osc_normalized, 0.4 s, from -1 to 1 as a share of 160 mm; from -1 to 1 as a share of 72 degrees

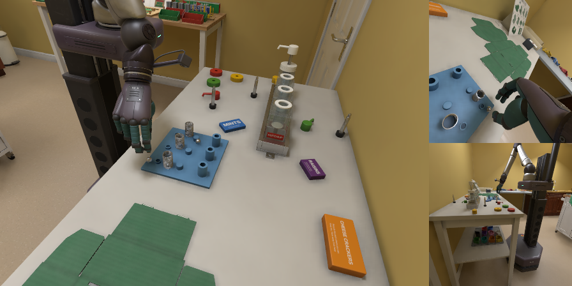R 327 -336 934, 0 0 -100, 31 -95 0, 25, tips 15 27 124, 24 67 125, 6 67 126, -10 40 66, -21 39 59. Base. Camera 582 -708 1289, -18 76 -63, 96 28 7

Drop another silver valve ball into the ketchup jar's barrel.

[0.010, 0.003, -0.114, 0.000, 0.000, 0.000, 0.47, 0.000, 0.000, 0.000, 0.000, 0.000, 0.000, 0.000, 0.000, 0.000, 0.000, 0.000, 0.000, 0.000, 0.000, 0.000, 0.000, 0.000, 0.000]
